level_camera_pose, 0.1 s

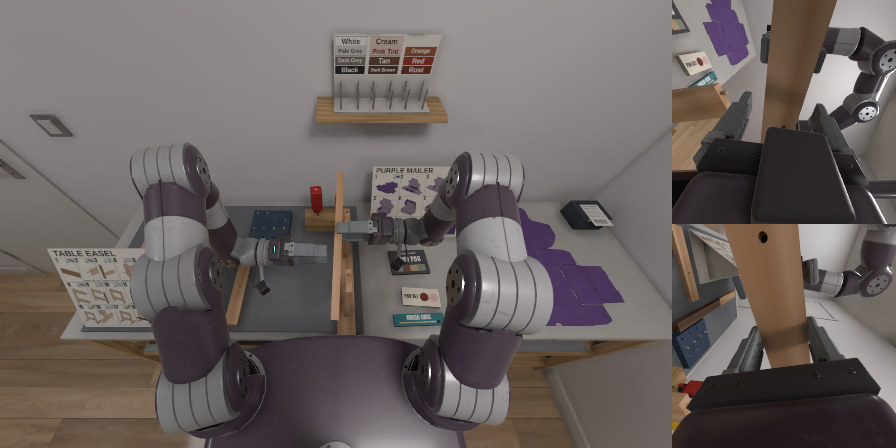R 14 533 376, -100 -1 -1, 1 -94 -33, 60. L -34 552 320, 100 3 -2, 2 -94 -34, 86. Base. Head -1 53. Camera 925, 0 80 60, 100 0 0
R504633344400499499501406467060 L492638330600503498502406466086 B500500500 E500500

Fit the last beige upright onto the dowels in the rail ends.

R504633344400499499501406467049 L497638330600504497502406466086
